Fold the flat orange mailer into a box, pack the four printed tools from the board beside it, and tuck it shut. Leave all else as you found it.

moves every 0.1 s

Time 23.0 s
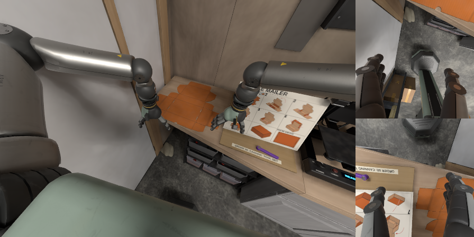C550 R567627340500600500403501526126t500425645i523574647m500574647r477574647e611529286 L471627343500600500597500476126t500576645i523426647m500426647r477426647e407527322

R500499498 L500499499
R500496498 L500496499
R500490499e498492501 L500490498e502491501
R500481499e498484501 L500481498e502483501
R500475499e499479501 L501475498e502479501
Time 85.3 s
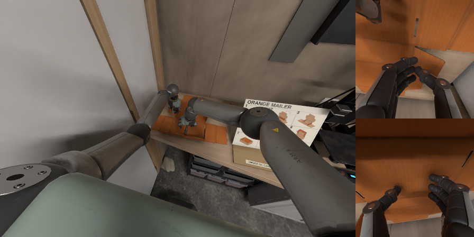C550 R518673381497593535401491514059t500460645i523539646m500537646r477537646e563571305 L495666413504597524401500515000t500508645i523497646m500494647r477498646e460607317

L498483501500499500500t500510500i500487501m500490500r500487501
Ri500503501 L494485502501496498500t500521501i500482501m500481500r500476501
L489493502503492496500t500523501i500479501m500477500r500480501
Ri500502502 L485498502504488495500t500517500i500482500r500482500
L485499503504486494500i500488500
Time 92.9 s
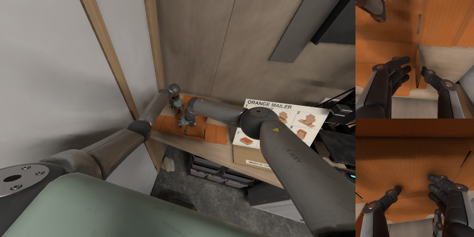C550 R518673381496593536401491513058t500462645i523536646m500537646r477537646e563571305 L498667414505597524402500521016t500519645i523482647m500486647r477482647e461604319

Lt500494500i500505500m500506500r500505500
Ri500510502 Lt500494500i500505500m500506500r500505500
Lt500494500i500505500m500506500r500505500
Rt500498502i500511503 Lt500494500i500505500m500506500r500505500
Lt500494500i500505500r500505500
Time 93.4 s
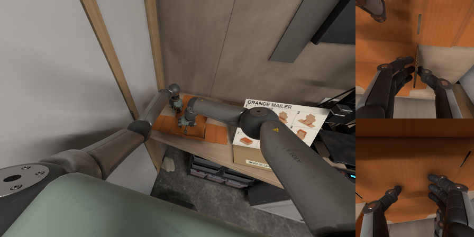C550 R518673381496593536401491513058t500461645i523536646m500537646r477537646e563571305 L498667414505597524402500521001t500512646i523489647m500493648r477490647e461604319

Lt500499499i500505500m500502499r500505500
Ri500512502 Li500506500r500506500
Lt500494498i500502499m500506498r500502499
Rt500498501i500513501 Lt500486494i500504497m500509497r500504497
Lt500479490i500506496m500511495r500506496
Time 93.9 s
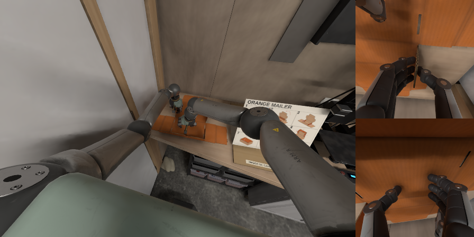C550 R518673381496593535401491513058t500461645i523536647m500537646r477537646e563571305 L498667414505597524402500521000t500511645i523494646m500494647r477493646e461604319

Ri500514501 Lt500480490i500508496m500512495r500508496
Rt500497501 Lm500513494
hold
Ri500514502
Rt500496501
L499498499501500500500
Ri500515501 L498494495502500500500
Rt500496501 L497491489503500499500
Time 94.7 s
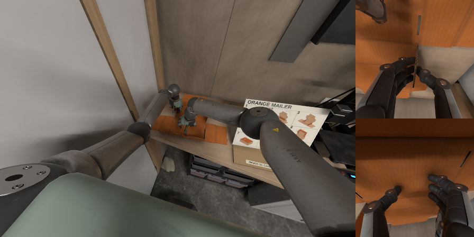C550 R518673381496593535401491513058t500461645i523536646m500537646r477537646e563571305 L498666413505597525402500522000t500509645i523494646m500494648r477493646e460607316

L495489484504500499500
Ri500516501 L494490480505500499500
Ri500516502 L494493477505500499500
Rt500495501i500516502 L493496475505499499500
L493501475505499499500
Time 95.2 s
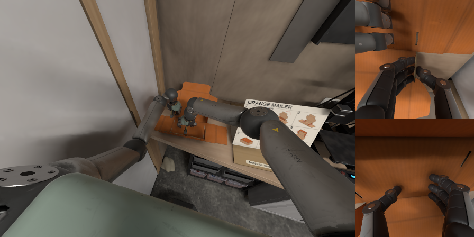C550 R518673380496594535401491513059t500461645i523539646m500537646r477537646e563571305 L495661402508593536402500521000t500509645i523494646m500494648r477494645e455621303

Rt500495502 L493505475504500499500
L493509477504500499500
Ri500513502 L494511480504500499500r500506498
Rr500503500 L497514482503500500500
Rt500493502i500511502 L498513487502500500500
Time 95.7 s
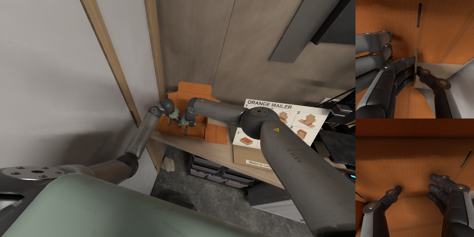C550 R518673381496593535401491513057t500463645i523540647m500537646r477535647e563571305 L493664393510589544402501522000t500509645i523494646m500494648r477494645e446629291

Rr500504500 L498511492
Rt500493502i500510502r500501500 L499510493499500501500
Rt500492502i500509502m500504500r500501500 L500509494
Ri500508502m500505501
Rt500491501
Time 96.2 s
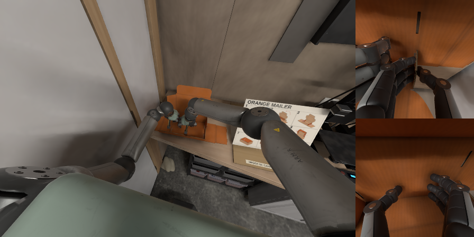C550 R518673381496593536401491513055t500463645i523541647m500535647r477537647e564571306 L492666391511588547402501522000t500509645i523494646m500494648r477493645e444630289

Rt500490501i500507501m500505500
Ri500506501m500505499 L501508496t500474484i500511494m500518491r500511496
Rr500502500 L500511494499499502500t500471481i500512493m500520489r500512494
R497511498t500486501i500509501m500509499r500505500e496503499 L499513493i500513493r500513494
R497499498t500485501m500510499r500507500 L500515494r500513495e496502496
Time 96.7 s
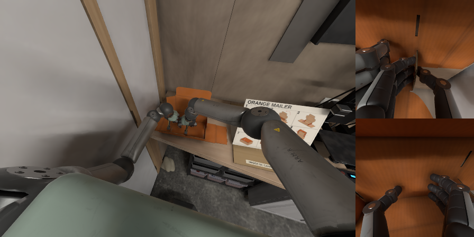C550 R518673381495593536401490513057t500463644i523541647m500537647r477537647e564571305 L492667390511587547402501522000t500509644i523495646m500494647r477493645e443631288

R502484496t500484501m500510499 L500514496m500520489
R511468493t500487500i500499499m500508499r500506499 L500514495498498502500t500471482m500519491r500514494
R519466491501503499500t500502500i500494499r500502500
R521477491501507499500t500508499i500493499m500499500r500499500 L500513496497499502500
R521484492501512499500m500495500r500498500
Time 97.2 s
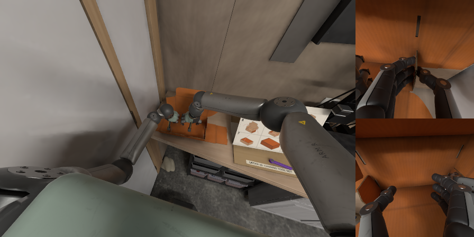C550 R524662377497593536402491516079t500450646i523545647m500546646r477544646e576561305 L492667389511587548402501521000t500508644i523494646m500494647r477493645e442631286

R524483492503515499500m500495501r500498500
R527483491504516499500t500503500e521488496
R530484491505516500500r500499500
R532487491505516501500m500499500
R534491491504517502500
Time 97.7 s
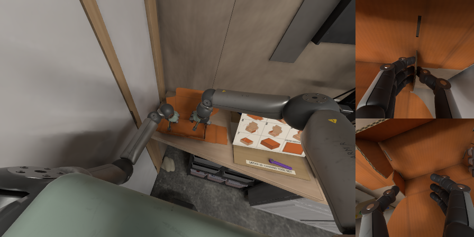C550 R540652372509590543411488545067t500457645i523542647m500542647r477542646e588557302 L492667389511587548402501520000t500508644i523494646m500494647r477494645e442631286

R535495492503517502500
R536499493503516503500
R537503494503516503500e522502490
R538506495504516503500e518502490
R537508496505516502500
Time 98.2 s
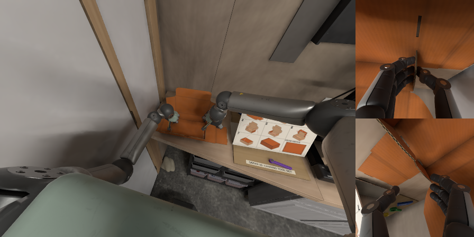C550 R560652369518588545430479569066t500457645i523542647m500541647r477542646e601557297 L492667389510587548402501520000t500508644i523494646m500494647r477494645e442631286

R537512497505516502500
R538515499505516502500
R536517500506516502500
R533519501507515501500
R531521501507515501500
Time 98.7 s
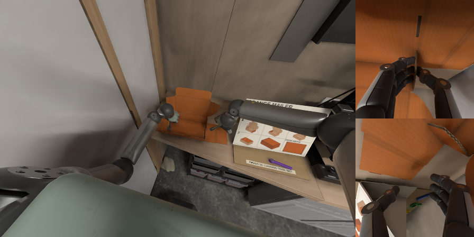C550 R580660368529583547454469583066t500457645i523542647m500541647r477542646e609564291 L492667389510587548402500520000t500508644i523494646m500494647r477494645e442631286

R524519501507513501500e503513495
R515516500507510501500e500510497
R507510500505507501500
R502504500
hold
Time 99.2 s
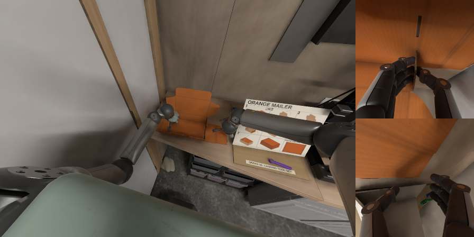C550 R588668369535579550469460586066t500457645i523542647m500541647r477542646e610570289 L492667389510587548402500520000t500508644i523494646m500494647r477494645e442631286

hold
hold
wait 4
R497507498499504495500
R495514496498507491500
R495514497498505493500
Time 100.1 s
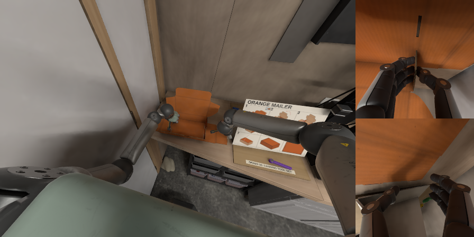C550 R587671368544577546471464589066t500457645i523542647m500541647r477542646e604573292 L492667389510587548402500520000t500508644i523494646m500494647r477494645e442631286

R498511499
R500508499500501500500
R500508500
Rt500497501
hold
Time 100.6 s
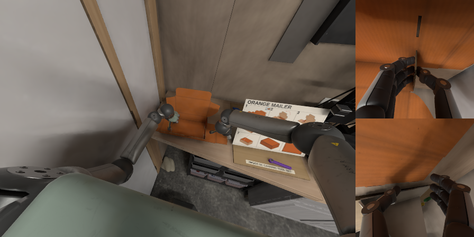C550 R588672368546577544472466590064t500460644i523542647m500541647r477542646e601575294 L493667390510587548402501520000t500508644i523494646m500494647r477494645e442631287

R498506501t500496501
R495502504
R491497506502498501500t500495501
R486497506
R485498505t500498500
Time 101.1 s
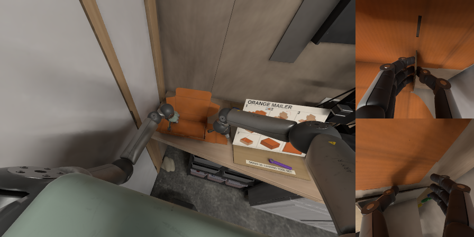C550 R584671370545577545471465589068t500456645i523542647m500541647r477542646e599575294 L492667389510587548402500520000t500508644i523494646m500494647r477494645e442631286

R490499502t500501500
Rt500504500
Rt500506500
R495500501t500507500
R495500501500501502500t500507499
R493500500t500508499
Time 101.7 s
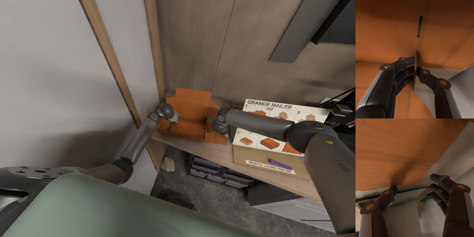C550 R583671370546576546470465589071t500453645i523542647m500541647r477542646e598575295 L492667389510587548402500520000t500508644i523494646m500494647r477494645e442631286

R492500499501500502500t500509499
R492498499502496507500t500509499
R493497499503492513500t500509499e531487486
R494496499503492514500t500510499
R494495499503494512500
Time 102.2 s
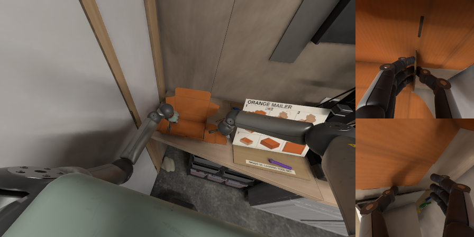C550 R582670369532580551467459585069t500455645i523542647m500541647r477542646e608571290 L492667390510587548402500520000t500508644i523493646m500494647r477495645e441631287

R494495500503494511500t500510500
R493495501502494510500t500511500
R492493501502496508500
R491491502502497507500
R490489503t500512499
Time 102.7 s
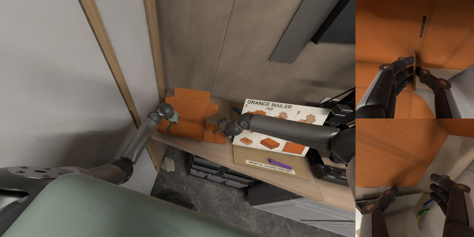C550 R582668368516582555465452581068t500455645i523542647m500541647r477542646e617568283 L492667390510587548402500520000t500508644i523492646m500494647r477495644e441631287

R489488503501499503500
R484486503499495500500t500512499
R480485504498490498500t500510499i500501500m500502500r500501500e494487508
R475485505498488499500t500510499
R472485505498488500500i500502500m500502500r500502500
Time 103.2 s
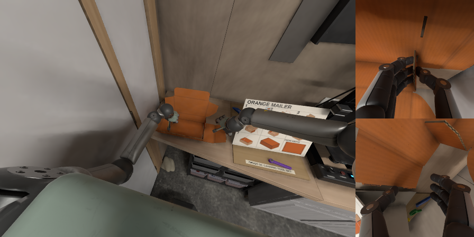C550 R578661369512583554453457577070t500455645i523542647m500542647r477542646e617563285 L491667390510587548402500519000t500508644i523491647m500494647r477496644e441631287

R469484505497486499500t500509499i500503500m500503500r500503500
R467483504495485497500m500502500
R469483504495485497500t500506500i500505500m500504500r500505500
R476484504495486498500t500503501
R489489502496491499500t500495501m500503500
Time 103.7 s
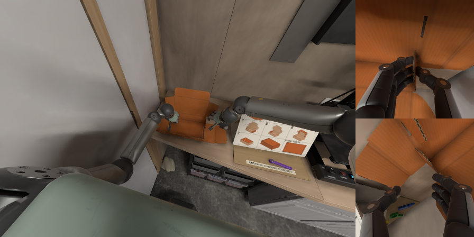C550 R565652370504587548431468564068t500460645i523547647m500546647r477547647e612556290 L492667389510587548402501520000t500508644i523491647m500494647r477496644e443631286

R497495500t500492501r500501500
Rt500492500
hold
hold
hold
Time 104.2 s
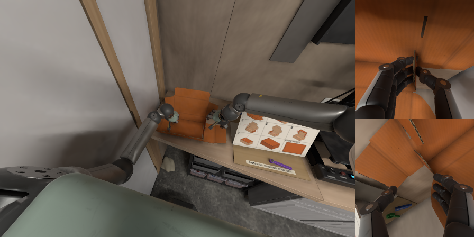C550 R564651370503588547429469563078t500452645i523548647m500547647r477548647e611555290 L492667389510587548402501520000t500508644i523491647m500494647r477496644e442631286

R507504495501505500500t500504500i500497500m500496500r500496500
R514509491502510500500t500505500i500496500m500495500r500495500e506505496
R519514492503513500500i500495500m500495500r500495500e504509496
R521516495503515500500i500495500m500496500r500496500e501511498
R522516499503516500500t500499500i500500499m500499500r500499500e499511500
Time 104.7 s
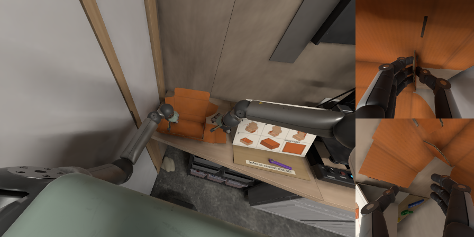C550 R573657367513586549444466575069t500456645i523542647m500542647r477542647e613558289 L492667389510587548402501519000t500508644i523491647m500494647r477496644e442631286

R523514502504515499500t500507500i500497500m500496500r500496500
R523513503505515499500t500501500i500499500m500499500r500499500
R522514501506515500500t500505500i500497500m500497500r500497500
R518513500506513500500t500499500i500499500m500501500r500501500
R512512499504509500500
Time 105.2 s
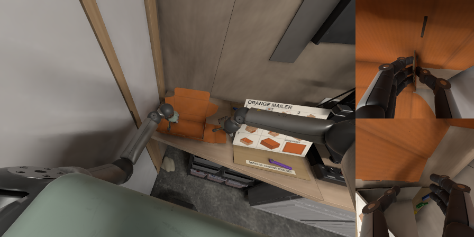C550 R584664368526581552464459583064t500459645i523541647m500540647r477540647e614565288 L492667389510587548402501520000t500508644i523491647m500494647r477496644e442631286

R506507499m500501500r500501500
hold
R499500500500500500500
hold
hold
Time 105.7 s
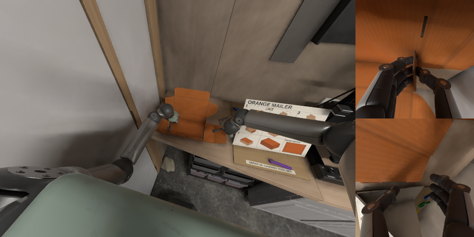C550 R586666368528581552467457584065t500458645i523541647m500541647r477541647e614567287 L492667389510587548402501520000t500508644i523491647m500494647r477496644e442631286

R499505498500499502500
R497510497501498504500
R495509498501497505500
R492505500501496506500
R492501501502496506500
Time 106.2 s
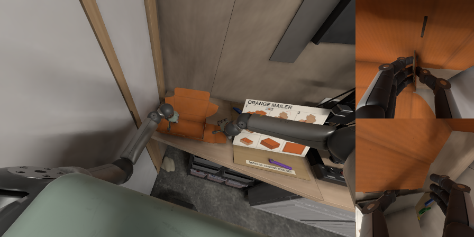C550 R583669368519582554467453582066t500457645i523541647m500541647r477541647e616568285 L492667389510587548402501519000t500508644i523491647m500494647r477496644e442631286

R492499501502496506500
R491496501501495506500e506495496
R491493500501494505500
R489490501501493504500t500503500
R489488500501493504500t500502500i500502500m500502500r500501500
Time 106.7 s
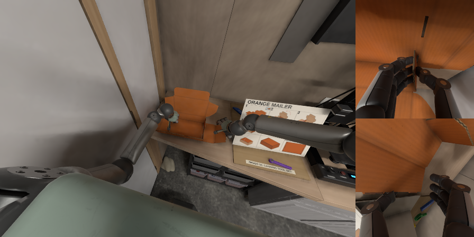C550 R580666368506582557461449577068t500455645i523541647m500541647r477541647e620565281 L492667389510587548402500519000t500508644i523491647m500494647r477496644e442631286

R486486501500490503500
R483485502499488500500t500500499i500503500m500503500r500503500
R480485503499486498500t500499500i500503500r500503500
R478486503498485497500i500502500r500502500e493486509
R478489502496485495500t500497500i500503500m500503500r500503500
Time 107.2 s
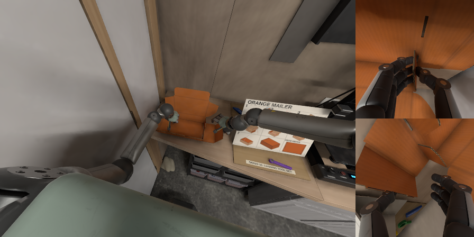C550 R571658369494583555442452566072t500454645i523544647m500544647r477544647e621560282 L492667389510587548402501519000t500508644i523491647m500494647r477496644e442631287

R479491503495487494500t500497500
R487495502496493496500
Rt500499500
Rr500501500
hold
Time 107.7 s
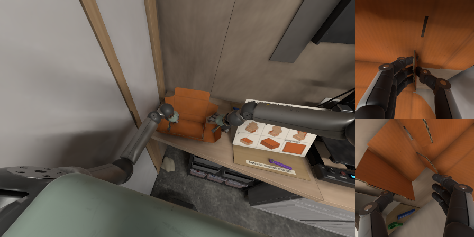C550 R567657369493586550434458562078t500451645i523546647m500546647r477546647e617556286 L492667389510587548402501519000t500508644i523491647m500494647r477496644e442631286

hold
R496499501498495500500i500501500m500501500r500501500
R494499501496491500500t500500501i500502500m500502500r500502500
R494499501495490500500t500498501i500504500m500504500r500504500
R495500501495489500500t500500501i500502500m500502500r500502500
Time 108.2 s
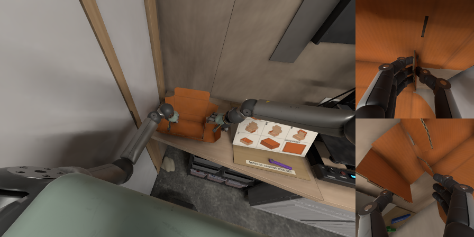C550 R564657369487589544426462556083t500447645i523548647m500548647r477548647e616555287 L492667389510587548402501519000t500508644i523491647m500494647r477496644e442631286

R495499500496489501500t500498500i500504500m500504500r500504500
R494499499496489501500t500501500i500502500m500502500r500501500
R494499499497488501500t500498500i500504500m500504500r500504500
R494499498497486501500t500501500i500501500m500501500r500501500e495495504
R495498497497486501500t500498500i500504500m500504500r500504500e495494505
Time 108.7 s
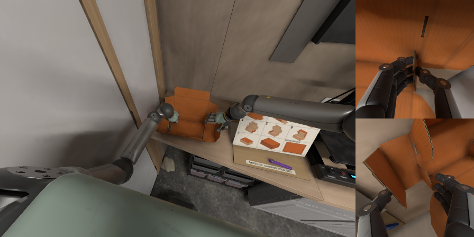C550 R562656368477591533415464539090t500444645i523551647m500551647r477551647e614553289 L492667389510587548402501519000t500508644i523491647m500494647r477496644e442631286

R495498497498487501500t500501500i500501500m500501500r500501500
R495498497498487502500t500498500i500504500m500504500r500504500
R496498496498486502500t500501500i500501500m500501500r500501500
R495498496498485501500t500498500i500504500m500504500r500504500
R495499495498485500500t500501500i500501500m500501500r500501500
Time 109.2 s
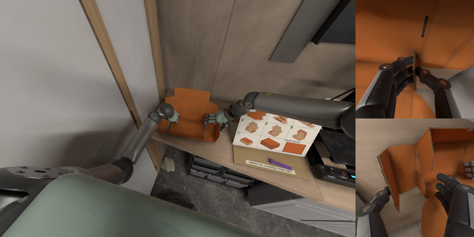C550 R560655366468592524409463519096t500441645i523554647m500554647r477554647e612551290 L492667389510587548402501519000t500508644i523491647m500494647r477496644e442631286

R495499495498485499500t500497500i500504500m500504500r500505500
R496500494498485499500t500500501i500501500m500501500r500501500
R496499494498485500500t500497501i500504500m500504500r500504500
R497499494499485500500t500500501i500502500m500502500r500501500
R498499493499484499500t500498501i500505500m500505500r500504500
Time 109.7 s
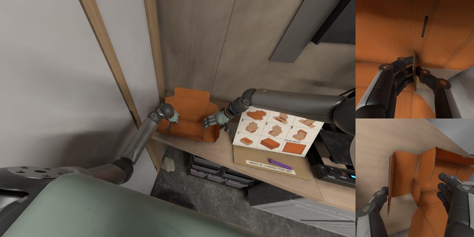C550 R558655363464593511407465493107t500434644i523558647m500558647r477558647e608549293 L492667389510587548402501519000t500508644i523491647m500494647r477496644e442631286

R498500492499483499500t500501501i500502500m500502500r500502500
R498500492499483499500t500498501i500504500m500504500r500505500
R499499492500483500500t500501501i500502500m500502500r500502500
R500499492500483500500t500498500i500505500m500505500r500505500e493503504
R501499493500483500500t500501500i500502499m500502499r500502499e493507504
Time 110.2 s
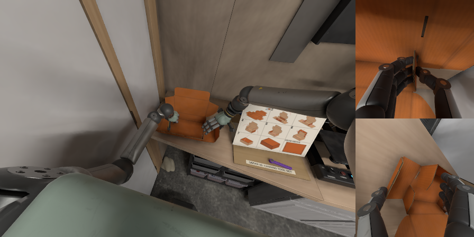C550 R558654358464593497414466461118t500429644i523564647m500564647r477564647e604547295 L492667389510587548402501519000t500508644i523491647m500494647r477496644e442631286

R502501492501484500500t500498500i500505500m500505500r500505500
R502503492502486499500t500500501i500502500m500502500r500502500
R502504492503486498500t500498501i500505500m500505500r500505500
R502503493504486498500t500503502i500501500m500501500r500501500e500501501
R502503493504486499500t500501501i500504500m500504500r500504500e501502500
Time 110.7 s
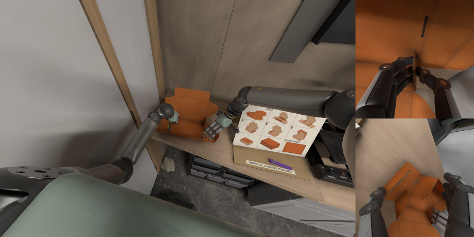C550 R560656354468594493428471438126t500426644i523569647m500569647r477569647e603547296 L492667389510587548402501520000t500508644i523491647m500494647r477496644e442631286

R503504493503486499500t500503502i500502500m500502500r500502500e500503501
R504504494503486498500i500503500m500503500r500503500e500504502
R505504494503486498500t500504502i500501500m500501500r500501500e500504501
R505506494503487498500e499503501
R505508494504487498500t500504502e502505500
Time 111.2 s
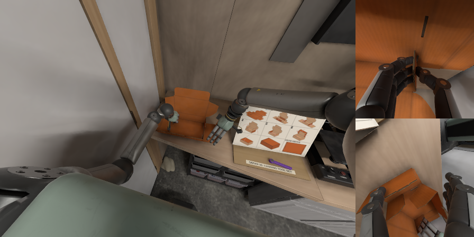C550 R562658351473596491443476421126t500426645i523572647m500572647r477572647e603548295 L492667389510587548402501519000t500508644i523491647m500494647r477496644e442631286

R505509495505487497500
R506510494504487497500e500505500
R506510495504486497500e500507500
R505511496504487496500e499506502
R501514498502492494500
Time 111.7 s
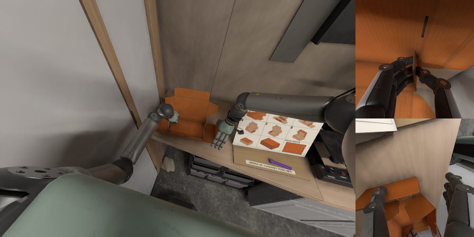C550 R566664348481598494465487407126t500428646i523572647m500572647r477572647e604550295 L492667389510587548402501519000t500508644i523491647m500494647r477496644e442631286

R497518500499497492500t500501500e481514512
R494518501498499492500t500500499e479519511
R492516501498499494500
R492510502t500499500
R492506502500500500500t500499500
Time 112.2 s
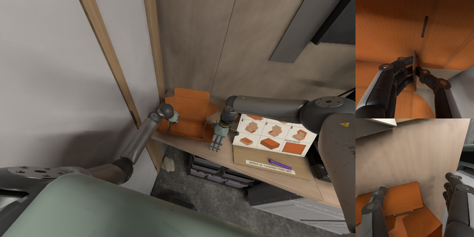C550 R564671349492599491465489407126t500427645i523572647m500572647r477572647e597556299 L492668389510587548402501520000t500508644i523491647m500494647r477496644e442631286

R493503501
hold
hold
R496502501
hold
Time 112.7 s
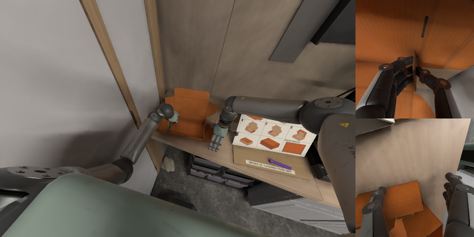C550 R563671349492599492464490407126t500427645i523572647m500572647r477572647e596557299 L492668390510587548402501519000t500508644i523491647m500494647r477496644e442631287

hold
Rt500501500
hold
Rt500501501
hold
R496501501499498502500
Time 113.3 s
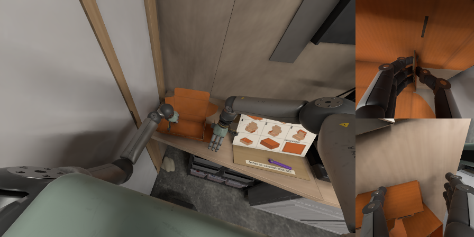C550 R563671349492599492464490407126t500427646i523572647m500572647r477572647e596557299 L492668390510587548402501519000t500508644i523491647m500494647r477496644e442631287

R496499501500499507500
R497497501501501511500
R497495501502501511500
R496493501502499509500
R494490502t500500499
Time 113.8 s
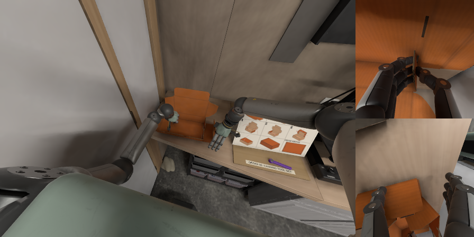C550 R563669349477597495464487408126t500427646i523572647m500572647r477572647e604557295 L492668390510587548402500519000t500508644i523491647m500494647r477496644e441631287

R492489502
R490488503t500499499
R489489503500498500500
R492493502
R495497501t500501501
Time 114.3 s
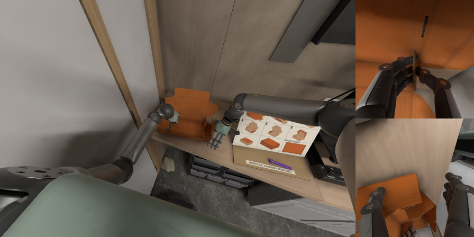C550 R561665349477597495464487408126t500425644i523572647m500572647r477572647e605555295 L492668389510587548402501519000t500508644i523491647m500494647r477496644e442631286

Rt500502501
hold
Rt500503501
R505499498500500500500
R514498495t500504502
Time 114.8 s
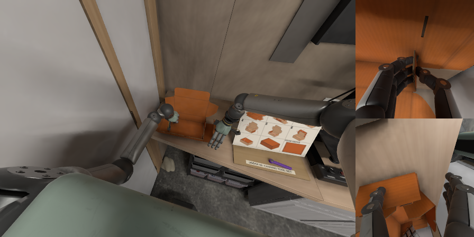C550 R561664349477597495464487408126t500425645i523572647m500572647r477572647e605554294 L492668389510587548402501520000t500508644i523491647m500494647r477496644e442631286

R520502494
R520508495499500499500
R513515497499500498500
R503518499499500497500
R497517500
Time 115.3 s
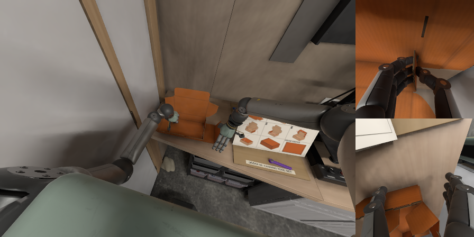C550 R569671347480598494464487408126t500428646i523572647m500572647r477572647e607557293 L492668389510587548402501520000t500508644i523491647m500494647r477496644e442631286

R495514501t500499500
R497509501t500499499
Rt500498499
R500502499
hold
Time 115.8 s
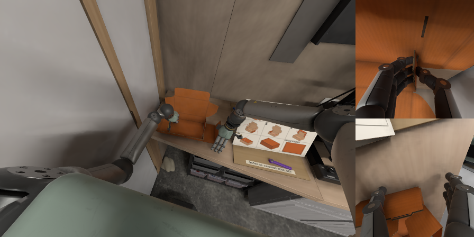C550 R568673348481598495463488408126t500427645i523572647m500572647r477572647e606559294 L492668390510587548402501520000t500508644i523491647m500494647r477496644e442631287

Rt500499499
R496500501500500503500
R490498502500500505500
R486498503500500505500t500499500
R486499504500500503500
